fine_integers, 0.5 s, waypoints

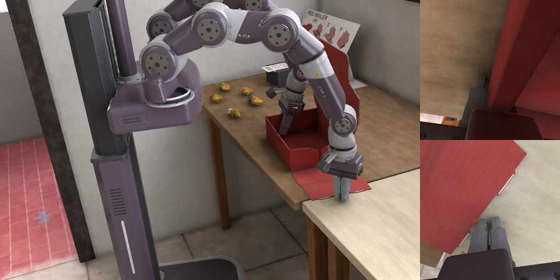R 480 -319 12, -1 0 -100, 78 -63 -1, 8. L 411 124 21, -33 4 -94, 8 -99 -7, 16. Base. Camera 123 -1425 754, 2 90 -43, 99 -8 -11
48033,-31857,1213,-28311,-13473,78,751,41083,12423,2093,-30360,-1362,5176,1637,0,0,0

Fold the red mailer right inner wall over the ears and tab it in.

48100,-31388,1293,-28235,-13467,97,862,40757,12382,1475,-30083,-1330,5812,1257,-1,1,5
